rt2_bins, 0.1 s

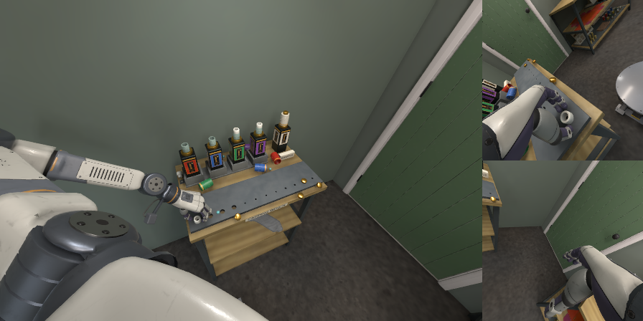R 427 -456 270, 0 0 -100, 100 0 0, 96, tips 15 -12 123, 21 106 124, 4 106 125, -13 107 122, -28 104 102. L 299 353 32, 0 0 -100, -57 82 0, 35, tips 15 -22 124, 23 -71 125, 6 -72 125, -10 -40 66, -21 -39 60. Base. Head 32 44. Camera 120 44 642, 61 38 -69, 53 -85 0

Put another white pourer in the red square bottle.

0 128 128 128 128 128 128 0 128 128 128 128 128 128 128 128 128 128 128 128 128 128 128 128 128 128 128 128 128 162 128 128 128 128 128 128 128 128 128 128 128 128 128 128 128 128 128 128 128 128
